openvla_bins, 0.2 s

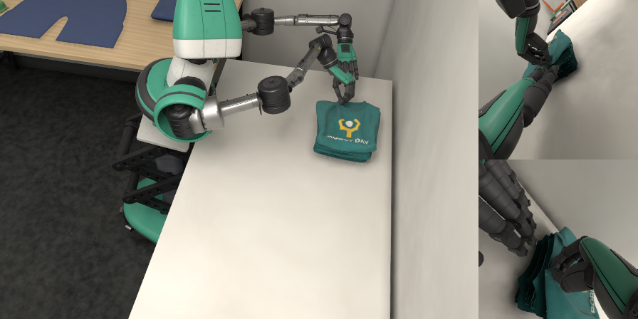R 375 -221 1762, -7 88 47, 95 21 -24, 0, tips 17 48 121, 23 59 125, 5 54 124, -13 52 122, -28 54 109. L 398 -323 1905, -1 84 54, 5 -54 84, 29, tips 55 -104 75, 27 -143 97, 4 -153 102, -18 -145 98, -40 -123 85. Base. Camera 1268, 0 -66 -75

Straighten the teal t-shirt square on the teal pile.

127 125 123 142 128 123 0 126 117 135 128 134 131 128 131 130 128 128 128 128 127 128 128 128 128 128 128 128 77 128 128 128 128 128 128 128 128 128 128 128 128 128 128 128 128 128 128
